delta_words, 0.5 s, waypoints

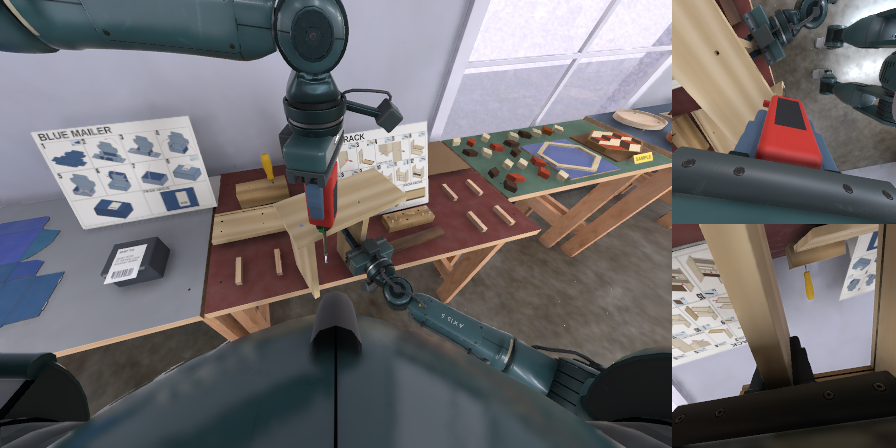R 36 466 390, -48 -1 88, -88 -2 -48, 16. L -23 244 263, 0 100 0, -22 0 -98, 42. Base. Head 0 49. Camera 1403, 0 75 66, 100 0 0

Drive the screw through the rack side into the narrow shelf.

R right 1 down 1 near 1 tipleft 1 close 16 L left 3 up 1 away 5 tipaway 0 close 10 B500500500 E500500
